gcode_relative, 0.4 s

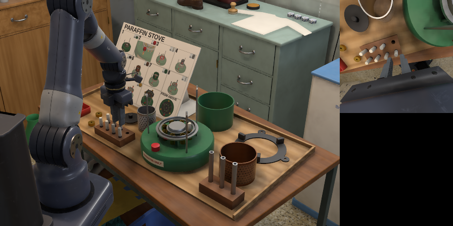R 437 4 107, 0 0 -100, -42 -91 0, 22. Base. Camera -803 -616 946, 81 28 -51, 32 -95 -2

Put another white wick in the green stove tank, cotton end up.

G91 G1 X1.7 Y-0.7 Z-15.4
